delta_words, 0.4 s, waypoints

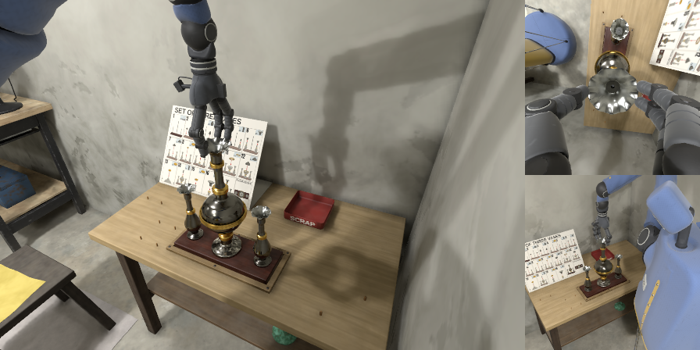R -138 348 711, 1 100 0, 36 -1 93, 79, tips 0 -51 176, 15 50 178, -15 51 178. Base. Camera 1493, -1 54 84, 100 2 0

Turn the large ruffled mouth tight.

R down 1 ccw 15 open 7t500496500i500504500m500504500 B500500500
